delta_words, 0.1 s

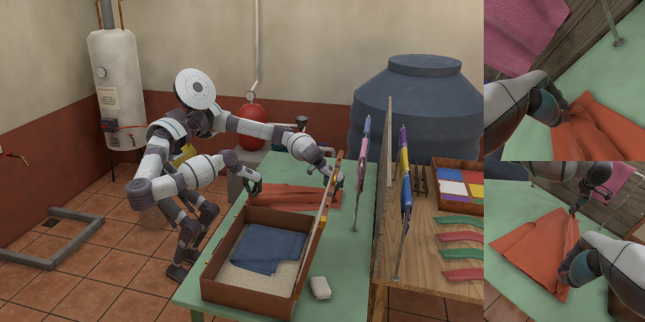R 29 1040 1761, 2 99 14, 99 0 -12, 0, tips 21 47 154, 31 62 155, 4 61 155. L 444 1051 1769, 6 97 23, -97 0 25, 0, tips 21 -45 154, 30 -63 155, 5 -58 153. Base. Camera 1114, -1 44 90, 100 2 0

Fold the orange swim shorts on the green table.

R left 2 up 8 near 1 tipaway 6 cw 1 tipright 1t504533486i498479490m502489494 L right 1 up 6 near 3 tipaway 5 cw 1 tipright 1t504465486i499523490m502507496 B500500500
